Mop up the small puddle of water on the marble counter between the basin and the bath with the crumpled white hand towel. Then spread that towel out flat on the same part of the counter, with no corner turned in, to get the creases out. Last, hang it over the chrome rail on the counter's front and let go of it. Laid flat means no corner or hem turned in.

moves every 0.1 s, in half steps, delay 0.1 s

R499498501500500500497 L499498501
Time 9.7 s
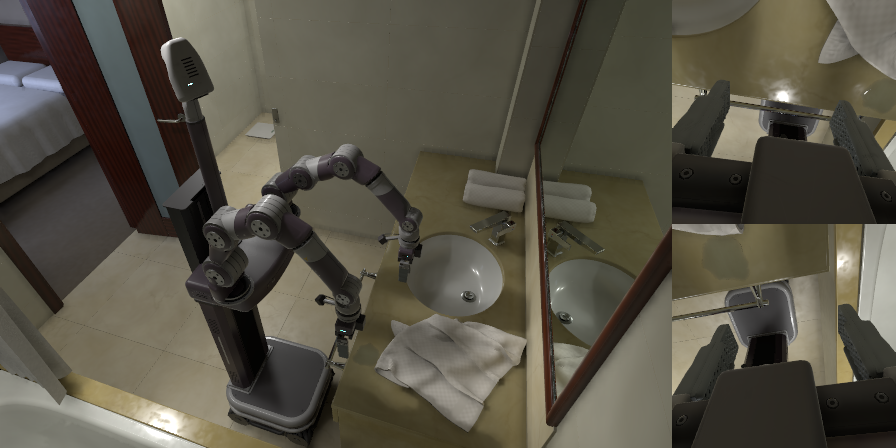C540 R496762425500600500469500405094e449656442 L546769502500600500470500405094e496669522

R506506513500494500500 L497498511499502499500
R520518528499486499495 L496498528499504496500
R533528546499476499500 L495498548497506494500
R542536559499470499495 L493500561498508491500
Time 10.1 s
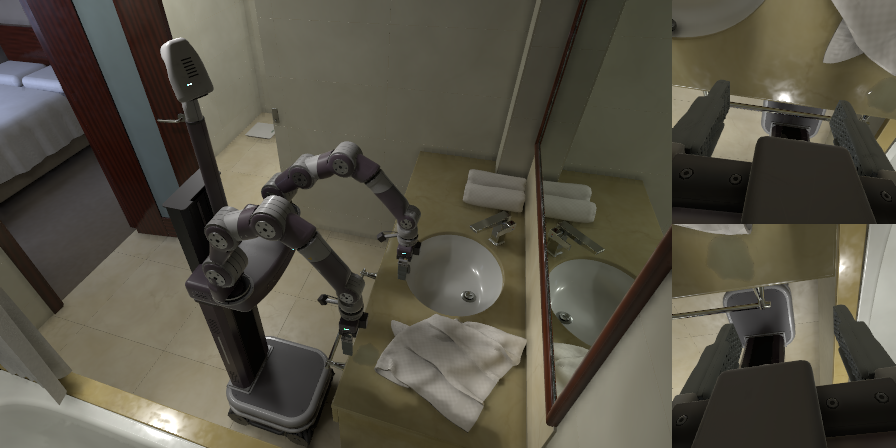C540 R499765429500600500475500403086e451658443 L546769505502600500468500405094e495668524

R546540566500466497500 L492500566498508491500
R548542567500466497495 L493498566500508492500
R548540565499466496500 L493498566500508492500
R548542565499466496495 L493498566500508492497
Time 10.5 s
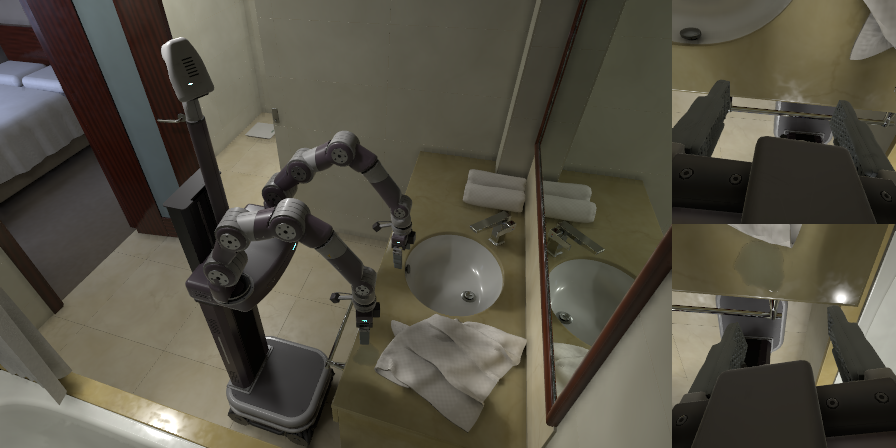C540 R509774443501600499500499400076e460665449 L545770519508600498462501407094e493663531

R548542565502466496500 L493498566502508490500
R548542565502466496495 L493498566502508490500
R549542563500466497500 L493498566502508490500
R549540566500466497495 L493498566505508490500
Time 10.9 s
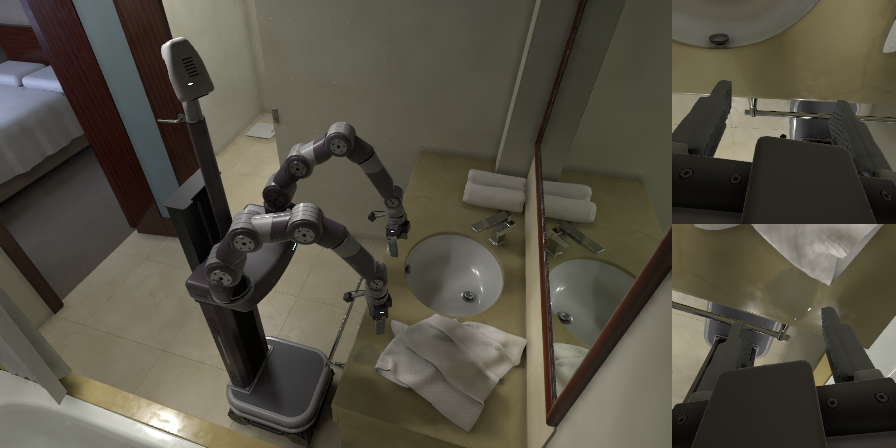C540 R519783456503600500524499403066e468674456 L543770533515599497457504410091e491659539

R549542566500464494500 L493498566505508490500
R549542563500464494495 L493498566506508492500
R548542562500466497500 L491498568508508490500
R549540563500466497497 L490498566508508490500
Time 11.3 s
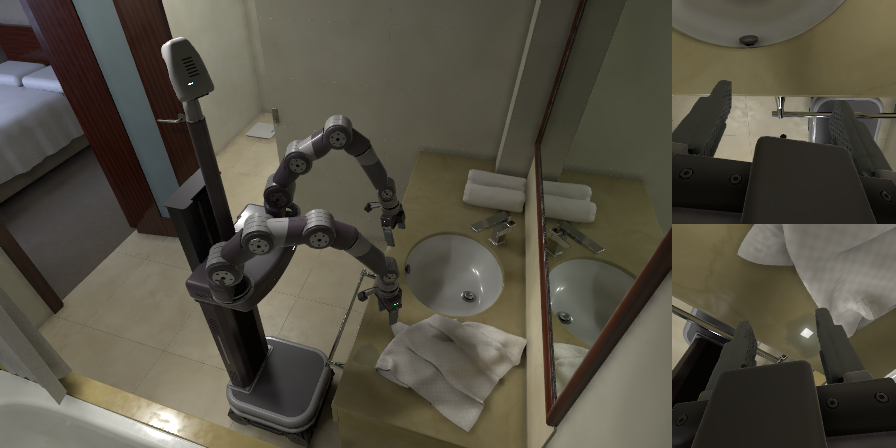C540 R530793470505600500548498412056e476686464 L542770547522598499452510413091e489657547

R545536559500468494500 L491498559506506492500
R537532550500474494500 L493498549507504493500
R523520531500482497500 L494498532
R508506512 L496496514503502497500
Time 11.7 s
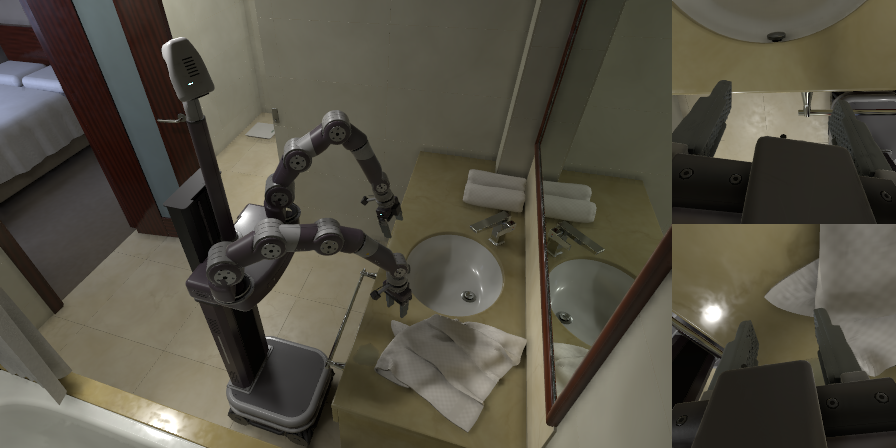C540 R539800482506600500565496424053e480700471 L541770559527596503448517416091e488656553

R501500501
R499498499
hold
hold
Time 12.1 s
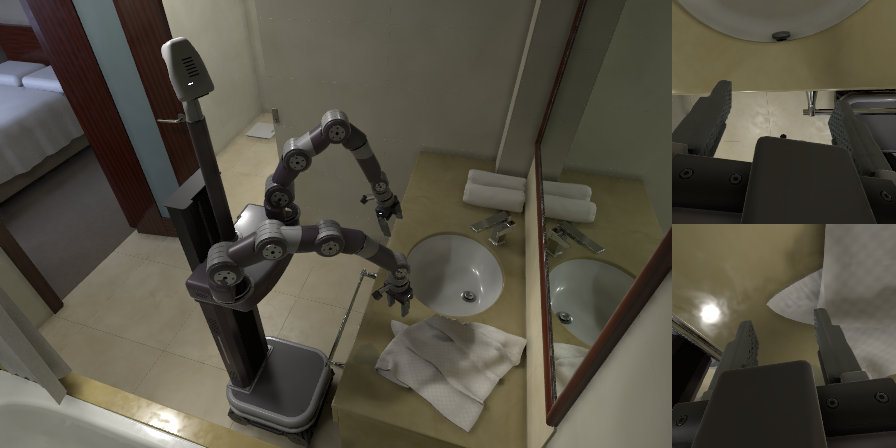C540 R540801483506600501567496426053e481702472 L541770560528596503448518417091e487656554

hold
R497496497 L496496498
hold
R496496498
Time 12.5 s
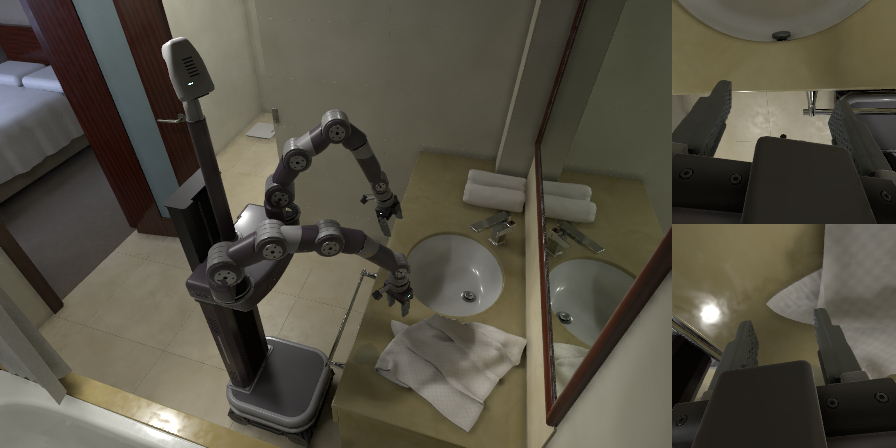C540 R540801483506600501567496426053e481702472 L541770560528596503448518416091e487656554

hold
hold
R499504499
R496526498501502499500
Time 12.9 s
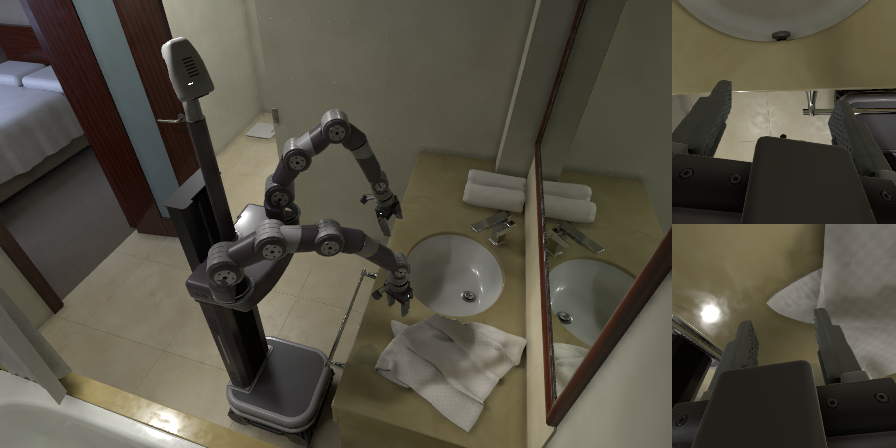C540 R540801483507600501567496426053e481702472 L541770560528596503448518416091e487656554

R493548498
R493560498500502500500
R494560500500504500500
R494560500
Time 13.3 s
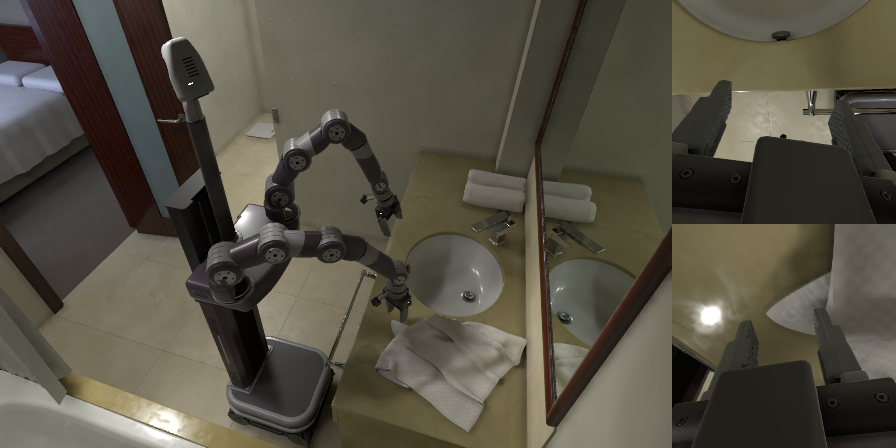C540 R539811483506600501566497425053e482709472 L541770560528596503448518416091e487656554

R494556500501502499500
R496534498
R496514498
R497504500
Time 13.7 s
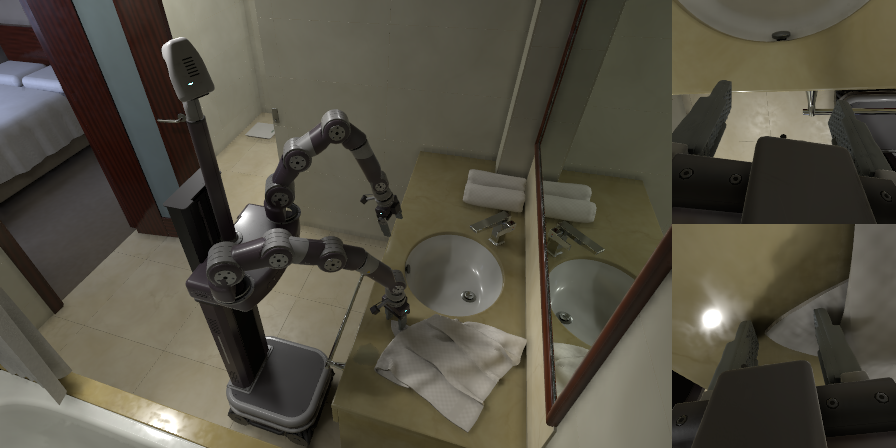C540 R539821483507600501565497424053e482719472 L541770560528596503448518416091e487656554

R497504500
hold
hold
R499500499500500500482
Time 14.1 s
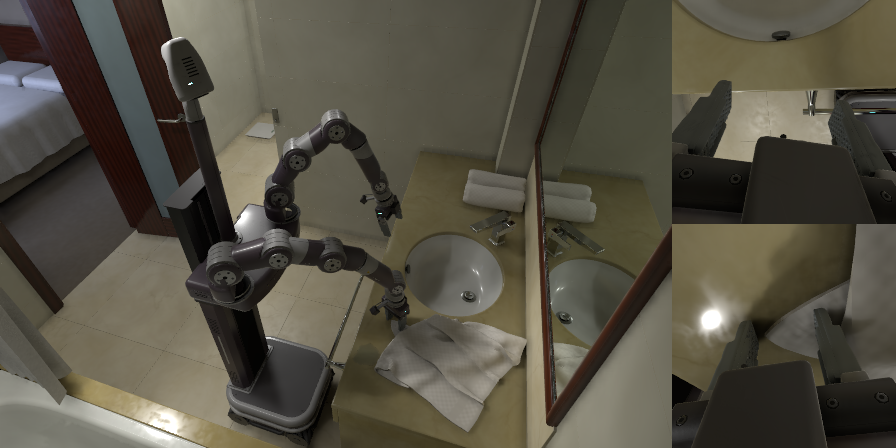C540 R539822483507600501565496424053e482720472 L540770560528596503448518416091e487656554

hold
R497502497500500500480
hold
R497502497501500501491
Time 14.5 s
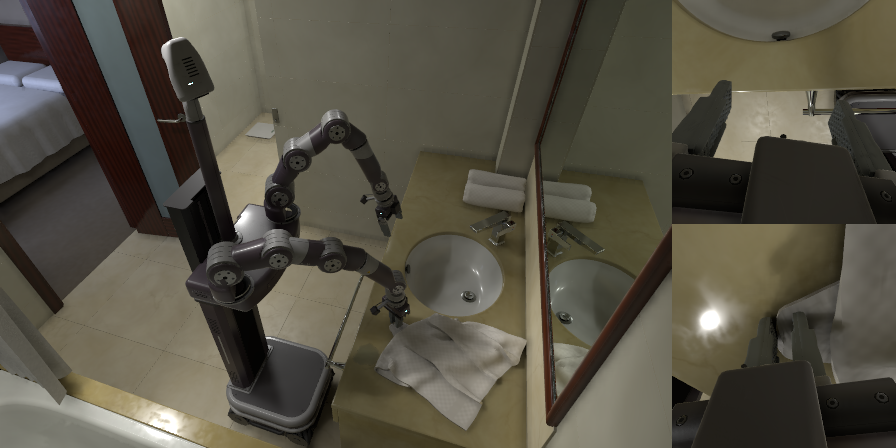C540 R539821482507600501564496424018e482720472 L541770560528596503448518416091e487656554

R497504497501500501491
R499504496
hold
R499504496
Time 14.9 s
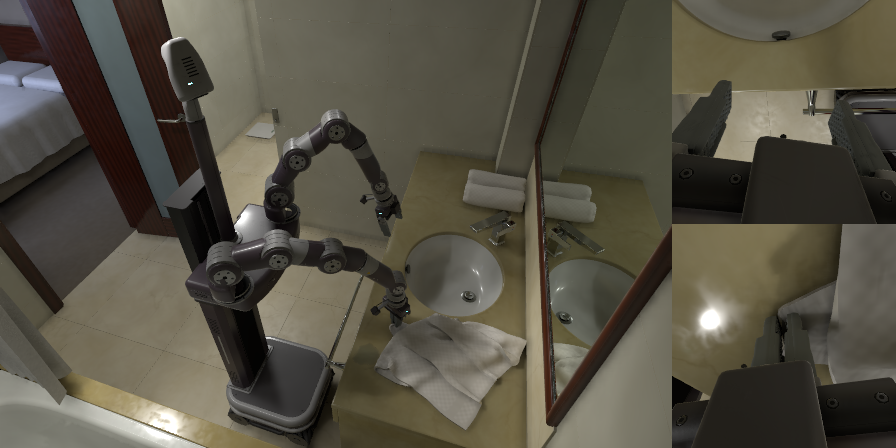C540 R539821482507600501565496424008e482721472 L540770560528596503448518416091e487656554

hold
R497504497500500500495
hold
hold
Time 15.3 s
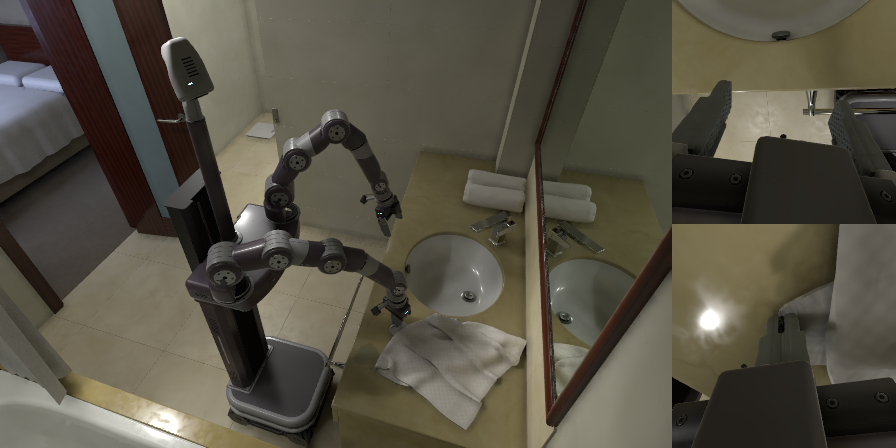C540 R540821482507600501565496424003e482721472 L540770560528596503448518416091e487656554

R492504497
R481502491
R465504483
R452504476500502503500
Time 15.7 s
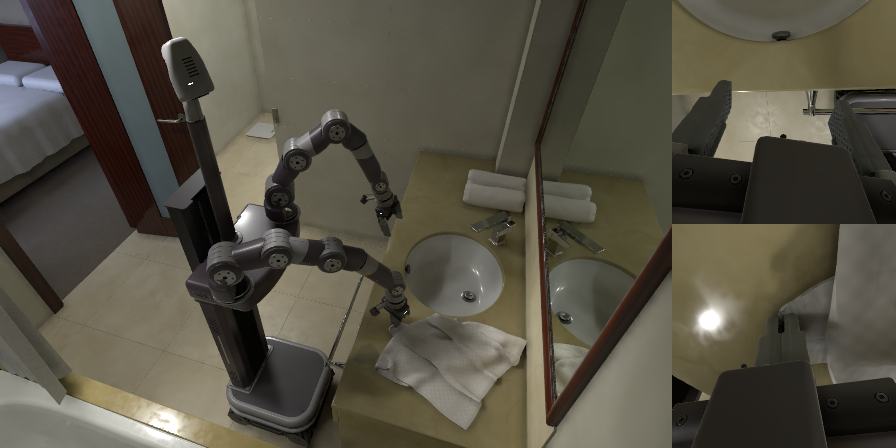C540 R537821480508600501565496424003e482717471 L541770560528596503448518416091e487656554

R442504474
R438504473500500506500
R436506471
R439506472
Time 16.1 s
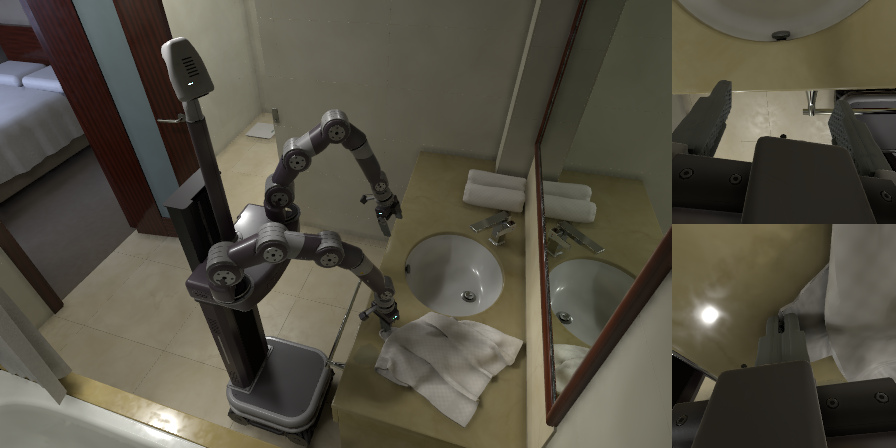C540 R527821476506600501564497424003e480711469 L540770560528596503448518416091e487656554

R439506472
R439504472498500504500
R438506470
R442506469500500506500
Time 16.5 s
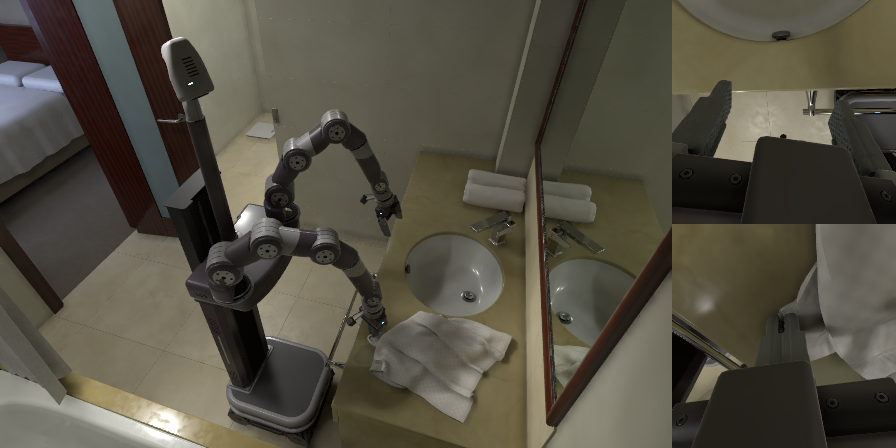C540 R516821470506600500565497424003e478705466 L541770560528596503448518416091e487656554

R444504465
R450504459
R453504454
R458504451
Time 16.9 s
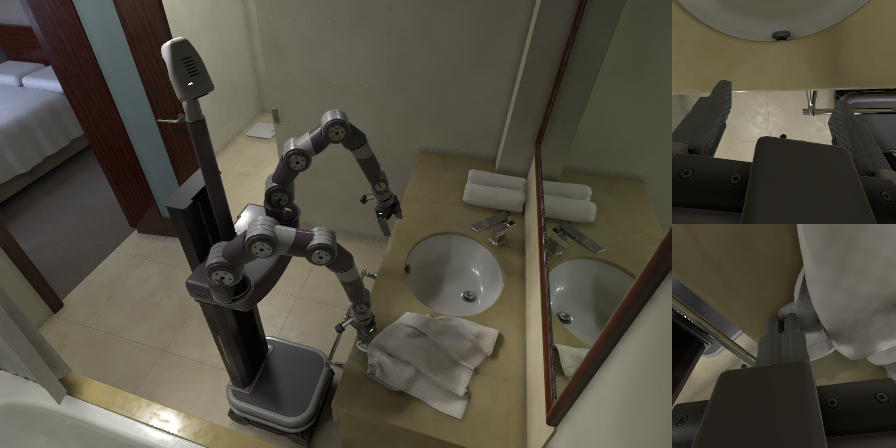C540 R506821462504600501565498424003e476700460 L541770560528596503448518416091e487656554

R461504449
R464504446499502501500
R470504446
R480504448
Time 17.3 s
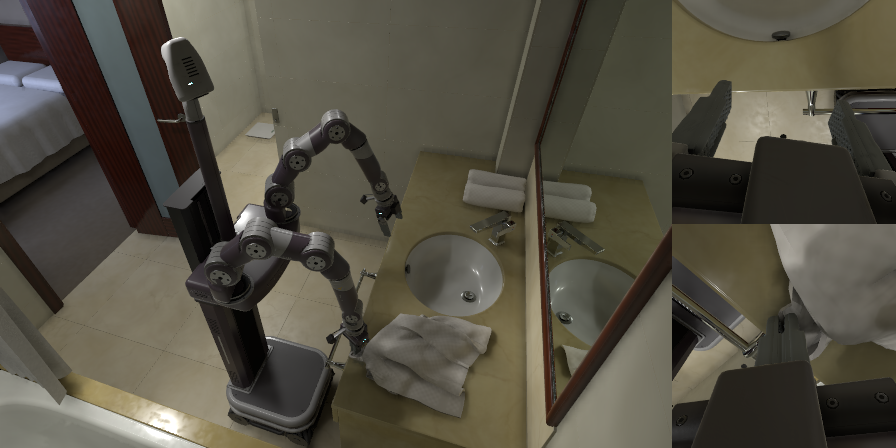C540 R500821452504600500564497423003e475699455 L541770560528596503448518416091e487656554

R490504450
R507502454499500501500
R522502461
R537502472
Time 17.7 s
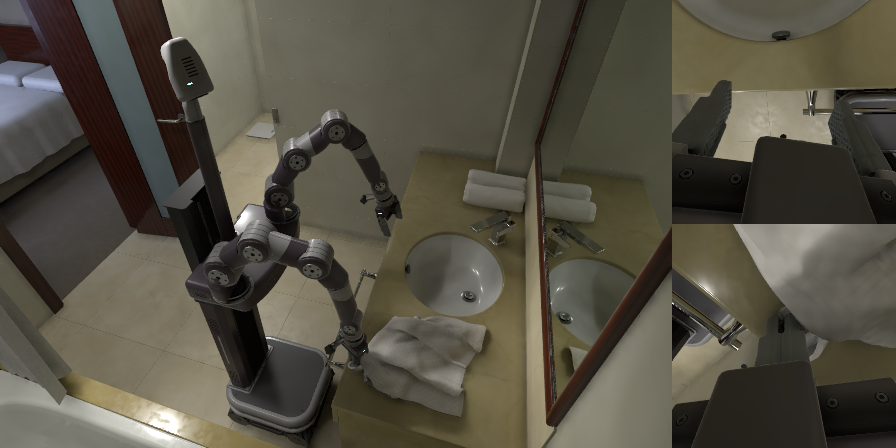C540 R501821443504600500564498423003e474699447 L540770560528596503448518416091e487656554

R546502482
R548500497
R543500512
R538500527
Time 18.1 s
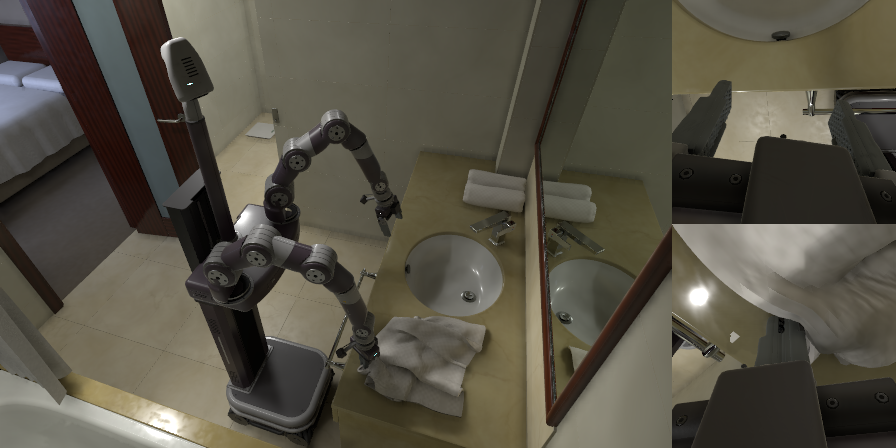C540 R510821441503600500564498423003e476702446 L541770560528596503448518416091e487656554

R533500540
R522500548
R509500551
R497500554
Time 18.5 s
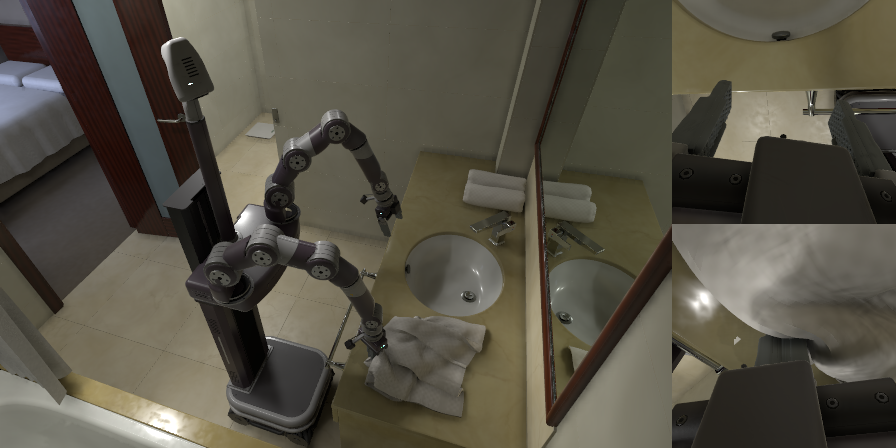C540 R516821449503600499564497423003e478704451 L541770560528596503448518416091e487656554

R490502555
R488502549
R490500539503500500500
R492502521
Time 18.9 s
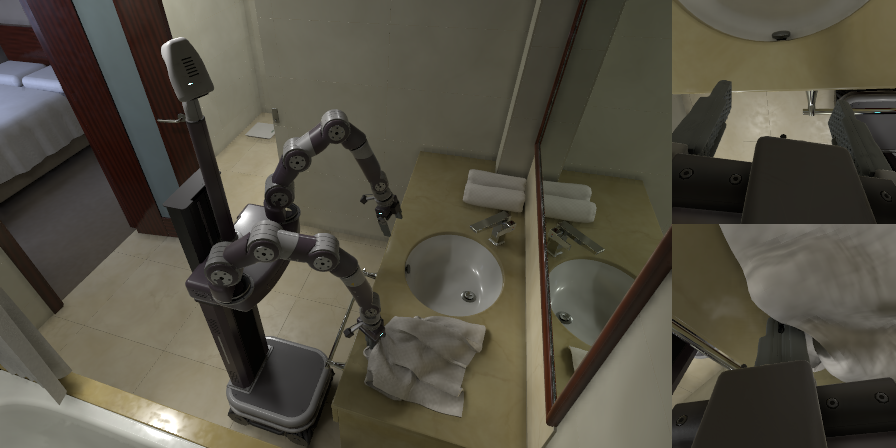C540 R515821460504600499564497424003e478703459 L540769560528596503448518416091e487656554

R495502507
hold
hold
R498472507501498499500 L496500501
